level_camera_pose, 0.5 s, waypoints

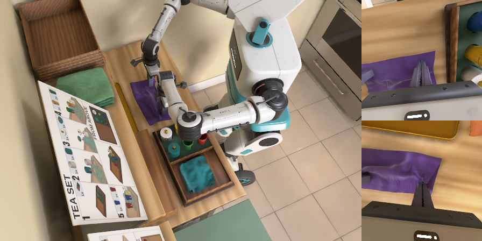R -128 1214 908, -7 100 -3, -39 0 92, 2. L -55 1215 736, -7 100 -2, 38 0 -92, 3. Base. Camera 1230, 2 87 49, 100 -3 0
R468803477493600497461500592002 L486804434493600498538500408003 B500500500

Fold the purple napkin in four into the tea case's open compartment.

R467804479494600497462500593014 L487804432494600498538500408016
